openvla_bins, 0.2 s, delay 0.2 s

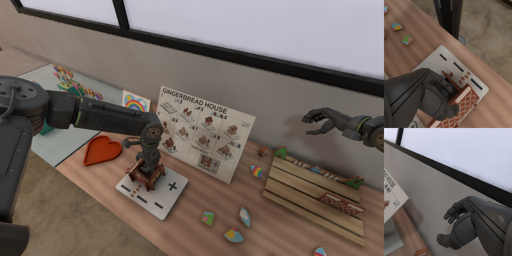R 381 -7 538, -33 37 87, 5 -91 41, 30, tips 12 18 104, 18 60 105, 4 60 105, -11 61 102, -23 62 92. L -199 137 636, -65 32 69, -53 -84 -11, 26, tips 13 -20 104, 18 -59 105, 3 -58 105, -11 -59 102, -23 -60 92. Base. Camera 701, 0 -69 -72

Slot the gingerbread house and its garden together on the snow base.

128 128 128 128 128 128 95 128 128 128 128 128 128 128 128 128 128 128 128 128 128 128 129 126 125 128 127 127 82 128 128 128 128 128 128 128 128 128 128 128 128 128 128 128 128 128 128
